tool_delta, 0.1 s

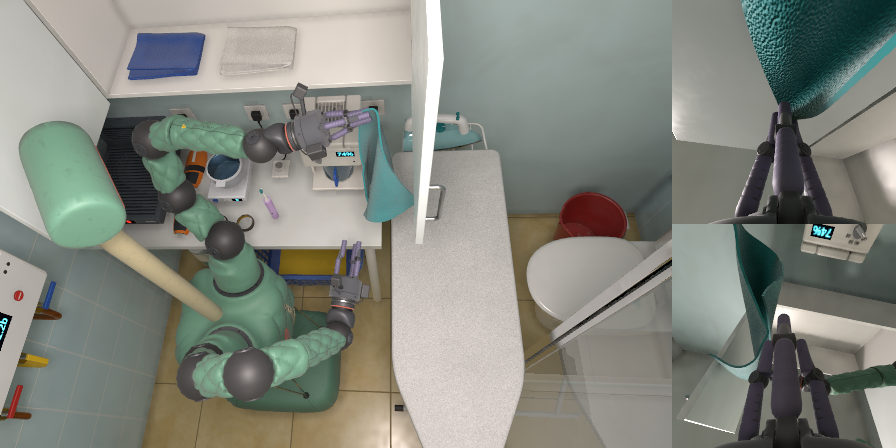R -100 1174 498, 19 -18 97, -73 63 26, 34. L -35 781 627, 98 -20 9, 11 79 61, 6. Camera 2297, -11 89 43, 99 12 0

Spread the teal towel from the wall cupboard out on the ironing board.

R508503511503489519500 L500500500500500500494
